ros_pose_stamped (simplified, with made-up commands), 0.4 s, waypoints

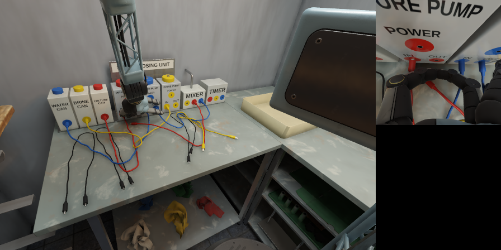R 857 42 848, 56 -25 -79, -31 -95 8, 0, tips 0 -13 156, 30 126 155, 0 3 157, -30 126 155. Camera 119 391 1332, 59 -58 -56, -67 -74 7
pose: {position: {x: 0.8572, y: 0.0415, z: 0.8476}, orientation: {x: 0.936, y: -0.135, z: 0.312, w: 0.089}}
gripper: {position: 0.0000}
thumb: {thumb_x: 0.0000, thumb_y: -0.0130, thumb_z: 0.1559}
index: {index_x: 0.0303, index_y: 0.1259, index_z: 0.1554}
middle: {middle_x: 0.0000, middle_y: 0.0033, middle_z: 0.1574}
ring: {ring_x: -0.0303, ring_y: 0.1264, ring_z: 0.1548}

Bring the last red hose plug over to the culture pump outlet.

pose: {position: {x: 0.8584, y: 0.0420, z: 0.8490}, orientation: {x: 0.935, y: -0.118, z: 0.307, w: 0.131}}
thumb: {thumb_x: 0.0000, thumb_y: 0.0014, thumb_z: 0.1467}
index: {index_x: 0.0303, index_y: 0.1257, index_z: 0.1557}
middle: {middle_x: 0.0000, middle_y: -0.0201, middle_z: 0.1385}
ring: {ring_x: -0.0303, ring_y: 0.1267, ring_z: 0.1550}
